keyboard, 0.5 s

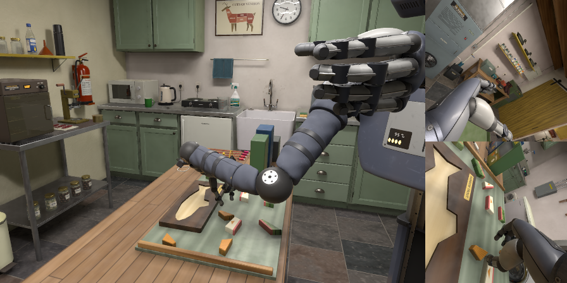R 54 460 931, 29 92 -27, 72 -2 69, 22, tips 15 21 125, 15 72 125, 6 43 74, -10 40 66, -21 39 59. L 105 -12 312, -99 1 13, 13 -12 98, 96, tips 15 12 123, 21 -106 124, 4 -106 125, -13 -107 122, -28 -104 102. Base. Camera 1358, 0 26 97, 100 -1 0

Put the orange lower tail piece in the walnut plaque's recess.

R> a5 f16 s12 k8 l8 x1
